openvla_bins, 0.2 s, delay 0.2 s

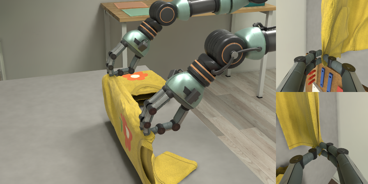R -78 -62 1194, -65 76 6, -71 -58 -39, 0, tips 0 -10 145, 12 1 146, -12 3 146. L 26 79 853, -67 73 15, 69 54 49, 1, tips 0 12 145, 12 -7 148, -12 -6 147. Base. Camera 1379, -1 -92 -39

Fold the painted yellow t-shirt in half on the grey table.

132 132 131 128 129 126 0 128 128 128 128 128 128 128 128 128 132 132 132 128 128 127 0 128 128 128 128 128 128 128 128 128 128 128 128
